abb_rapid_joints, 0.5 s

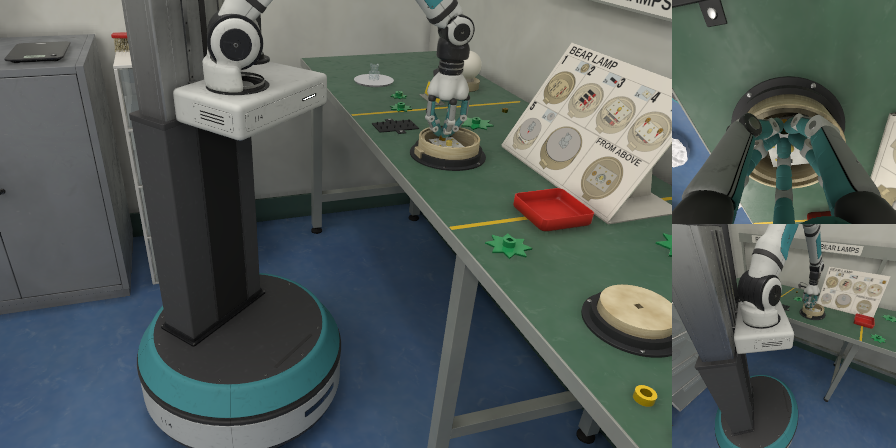R joints -46 31 107 0 42 58, 421 371 855, 0 -1 -100, 98 -21 0, 12, tips 0 -14 147, 13 -4 147, 8 11 147, -9 12 147, -13 -4 146. Torso joints 631. Base. Camera 971 -932 1387, -48 71 -51, 82 57 2
MoveAbsJ [-45.8,30.9,106.8,-0.3,42.4,58.1], vmax, fine, tool0;
g_MoveTo 12.4;
Set_thumb [0.0,-14.5,146.7];
Set_index [13.1,-4.1,146.5];
Set_middle [7.8,11.1,146.9];
Set_ring [-8.6,11.7,147.0];
Set_little [-13.0,-4.3,146.2];
Set_torso [630.7];
Set_base [0.0,0.0,0.0];

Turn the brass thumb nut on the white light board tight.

MoveAbsJ [-45.9,30.9,106.8,-0.5,42.2,-1.5], vmax, fine, tool0;
g_MoveTo 11.6;
Set_thumb [0.0,-14.2,146.6];
Set_index [13.3,-4.0,146.5];
Set_middle [7.7,11.0,146.9];
Set_ring [-8.4,11.7,147.0];
Set_little [-12.4,-4.4,145.9];
